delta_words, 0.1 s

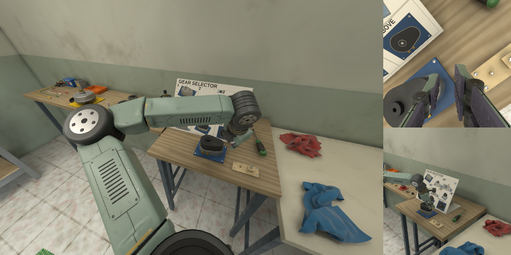R 176 387 385, 17 90 40, 50 27 -82, 20. Base. Camera 1357, 0 62 78, 100 0 0

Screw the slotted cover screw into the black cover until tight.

R right 16 down 3 near 12 tipnear 8 ccw 23 tipright 8 B500500500
